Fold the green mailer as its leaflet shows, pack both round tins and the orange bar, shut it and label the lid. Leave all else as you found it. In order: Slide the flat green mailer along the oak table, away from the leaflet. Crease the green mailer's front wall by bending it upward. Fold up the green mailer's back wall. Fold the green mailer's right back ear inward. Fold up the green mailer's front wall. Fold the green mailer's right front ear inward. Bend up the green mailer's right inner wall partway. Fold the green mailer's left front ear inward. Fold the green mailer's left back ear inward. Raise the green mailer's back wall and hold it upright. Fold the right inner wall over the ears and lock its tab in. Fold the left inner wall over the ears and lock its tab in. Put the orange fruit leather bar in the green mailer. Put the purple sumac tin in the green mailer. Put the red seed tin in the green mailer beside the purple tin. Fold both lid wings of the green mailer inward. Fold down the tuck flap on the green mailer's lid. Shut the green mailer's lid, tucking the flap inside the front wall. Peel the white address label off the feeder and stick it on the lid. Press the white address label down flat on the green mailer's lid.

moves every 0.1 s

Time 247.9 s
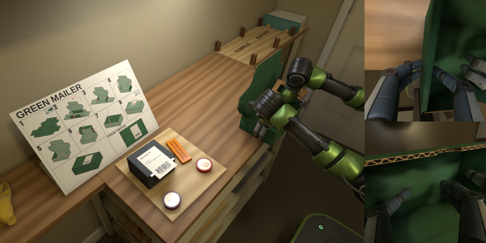C543 R601667446467594488435468431059t500462645i512538647m488537647e688624414 L583666420501599516567488573017t500522645i512487645m488487645e630627338

Lt500475489
hold
hold
Rt500477501 L498499498501500500500
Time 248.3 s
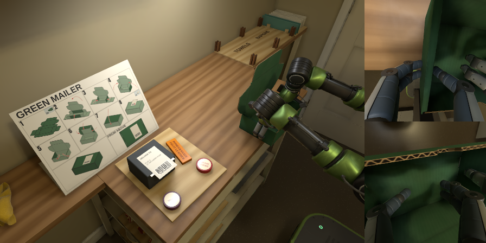C543 R601667446467594488435468431059t500462645i512538647m488537647e688624414 L583666420501599516568487573017t500521645i512488645m488487645e630627338

L498499498501500499500
L498499498502500499500
L498499498502500498500
hold
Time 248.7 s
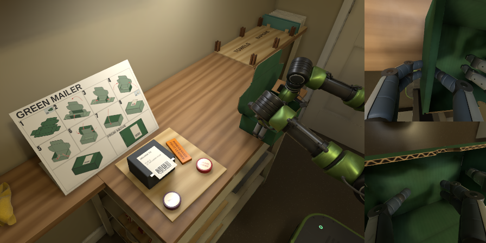C543 R601667446467594488435468431059t500461646i512538647m488537647e688624414 L583666420502598518567485572011t500516643i512489644m488488644e630627338

L498498499502500498500t500481491i500511496m500511496
Rt500478499 Lt500481492i500512496m500512496
Li500512496m500512496
hold
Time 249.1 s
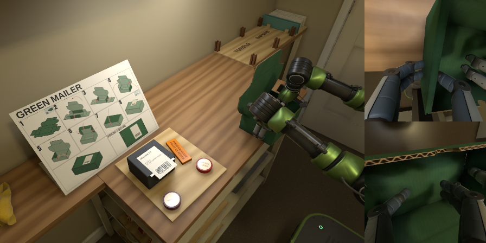C543 R601667446467594488435468431060t500461646i512538647m488537647e688624414 L583666420504598519567483572005t500513643i512491644m488491644e630627337

Lt500483492i500512495m500513495
Lt500482492
Li500512495
R504501501500500503500t500502501i500491500m500492500
R506482500503500507500t500510500i500488500m500488500
R508461500505499509500t500512500i500488500m500488500 L500498500
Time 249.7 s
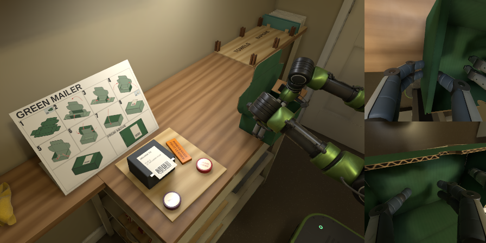C543 R602665447465593490436468430047t500466646i512530647m488530647e690625413 L582666420504598519567483572004t500512643i512491644m488491644e630628337

R507441499505499509500t500513499m500489500 Lt500485493i500511495m500511495
R514438502502496507500t500507499i500494500m500495500 Lt500489496i500508497m500508497
R523445510499491507500i500499500m500499500
R534456520497485508500t500506499i500495499m500496499
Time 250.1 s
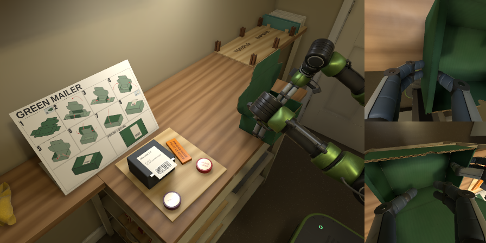C543 R606646448457590490443464426032t500475645i512524647m488523647e693626413 L582666420504598520567483572005t500513644i512491645m488491645e630628337

R543466528496479510500t500503500i500498500m500498500 Lt500487495i500509497m500509497
R548472533498476511500t500504499i500496499m500496499
R550474536500473513500t500499500i500500501m500501500
R548473538504472515500t500499500i500499500m500500501 Li500510496m500511496
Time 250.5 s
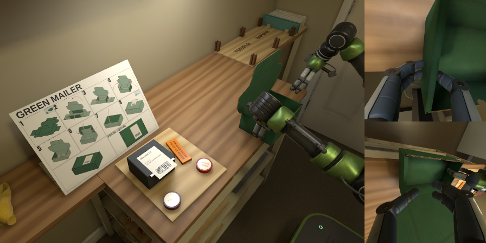C543 R619638457452584477465457417025t500479645i512521646m488520646e702628415 L582666420504598519567483572005t500512644i512491645m488490645e630628337

R544472540508471517500i500501500m500501500
R538470543514471518500
R532469546519472519500
R524467549526473520500
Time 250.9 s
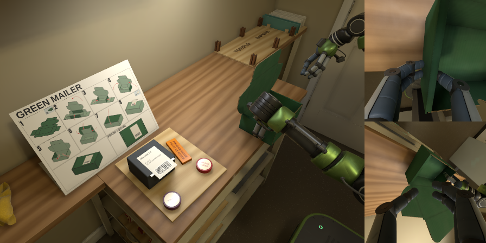C543 R631628470445578469502465406027t500478645i512522646m488521646e709629417 L582666420504598519567483572005t500513644i512491645m488491645e630628337

R517465551531476520500
R510470543529481516500
R506480527520489510500
hold
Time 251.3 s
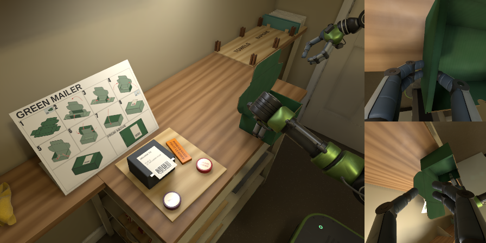C543 R636618485437575479529498404027t500477645i512522646m488521646e711628420 L582666420504598519567483572005t500513644i512491645m488491645e630628337

R501497503504499502500
hold
hold
hold
B501500500
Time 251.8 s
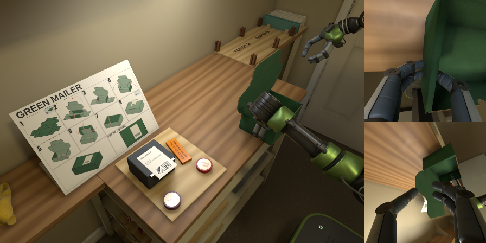C543 R636618486436574481529500404027t500477645i512522646m488521646e711628420 L582666420504598519567483572005t500513644i512491645m488491645e630628337

B507504500
B519512500
B533520500
B543525501
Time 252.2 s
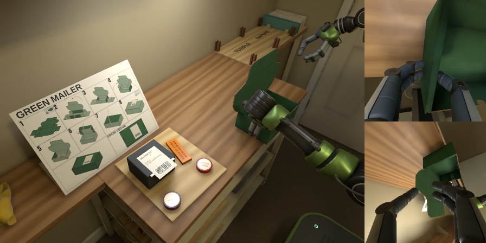C543 R629618487435574481529500404027t500477645i512522646m488521646e703628422 L576665421503598519567484572005t500513644i512491645m488491645e621627339

Lt500485493i500512494m500512494 B547528501
Lt500483491i500514493m500514493 B547528501
Lt500481490i500515492m500516492 B542524501
R506497498 Li500514493m500515493 B532519501
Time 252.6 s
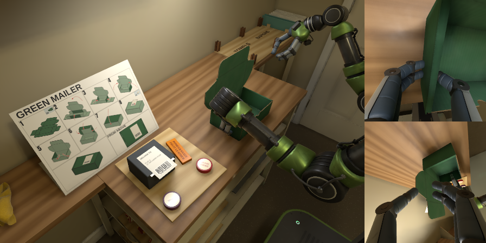C543 R603619492437575480529500404027t500477645i512522646m488521646e680628426 L550666426504598520567483572004t500513644i512492644m488491645e599627343

B519512500
hold
hold
hold
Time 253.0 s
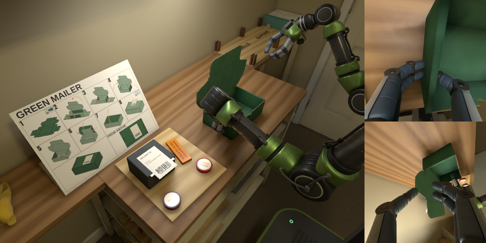C543 R598618493436575481529500404027t500477645i512522646m488521646e674629427 L545666427504598519567483572004t500513644i512492644m488491645e594628344

L501499501
hold
hold
hold
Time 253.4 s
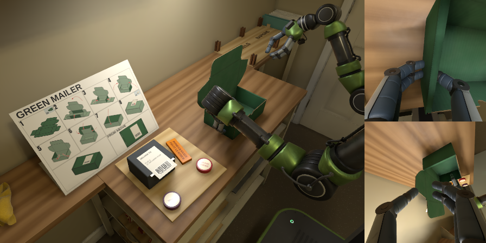C543 R599618493436574480529500404027t500477645i512522646m488521646e674628428 L545666427504598519567483572004t500513644i512492644m488491645e593627344

hold
hold
hold
hold
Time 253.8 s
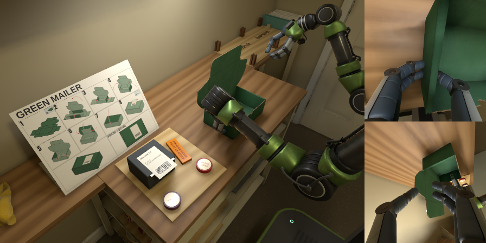C543 R599618493436574480529500404027t500477645i512522646m488521646e674628427 L546666427504598519567483572004t500513644i512492644m488491645e593628344

hold
L500499499t500487495i500510496m500510496
L500498498t500497499i500502499m500503499
L500497498t500501500i500499500m500499500
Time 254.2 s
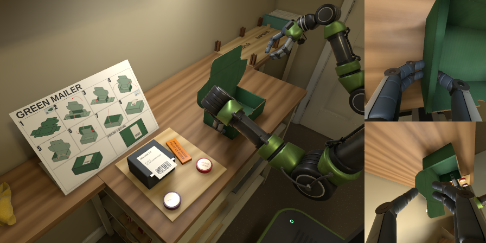C543 R598618493436574480529500404027t500477645i512522646m488521646e674628427 L545666427504598519567483572004t500513644i512491645m488491645e593628344

L500497498t500502500i500498500m500498500
L501495499499500501500t500503500i500497500m500497500
L502491501496500503500t500505500i500493500m500493500
L505480503492499508500t500511500i500487501m500487501
